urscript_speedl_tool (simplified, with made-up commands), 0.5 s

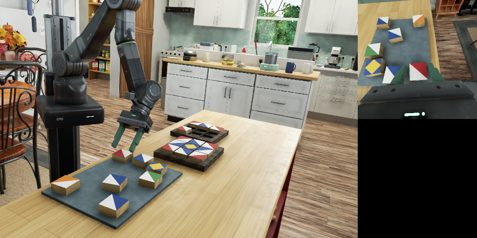R -155 364 866, -29 72 -63, -91 0 41, 58. Base. Camera 422, 2 28 96, 100 -8 0

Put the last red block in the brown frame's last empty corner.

speedl(in_tool([-0.024, 0.000, 0.024, 0.00, 0.00, 0.00]), a=5)
rq_move(121)
set_base([0.000, 0.000, 0.000])
